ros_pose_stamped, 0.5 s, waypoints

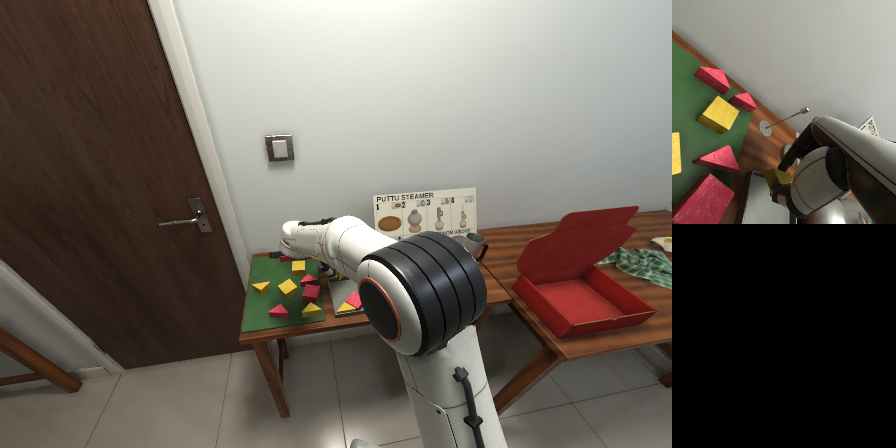R 608 336 877, 5 -34 -94, 100 6 3, 9, tips 21 45 176, 22 86 178, 10 64 90, -15 61 80, -31 59 72. Camera 26 181 1522, 78 21 -59, 26 -97 0
pose: {position: {x: 0.6083, y: 0.3365, z: 0.8774}, orientation: {x: 0.677, y: 0.714, z: -0.109, w: 0.138}}
gripper: {position: 0.0089}
thumb: {thumb_x: 0.0213, thumb_y: 0.0446, thumb_z: 0.1762}
index: {index_x: 0.0220, index_y: 0.0860, index_z: 0.1782}
middle: {middle_x: 0.0096, middle_y: 0.0636, middle_z: 0.0897}
ring: {ring_x: -0.0147, ring_y: 0.0614, ring_z: 0.0795}
little: {little_x: -0.0313, little_y: 0.0591, little_z: 0.0723}

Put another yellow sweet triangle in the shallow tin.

pose: {position: {x: 0.6026, y: 0.3360, z: 0.8673}, orientation: {x: 0.674, y: 0.715, z: -0.112, w: 0.149}}
gripper: {position: 0.0000}
thumb: {thumb_x: 0.0222, thumb_y: 0.0542, thumb_z: 0.1736}
index: {index_x: 0.0231, index_y: 0.0762, index_z: 0.1754}
middle: {middle_x: 0.0095, middle_y: 0.0632, middle_z: 0.0902}
ring: {ring_x: -0.0151, ring_y: 0.0619, ring_z: 0.0792}
little: {little_x: -0.0306, little_y: 0.0590, little_z: 0.0723}
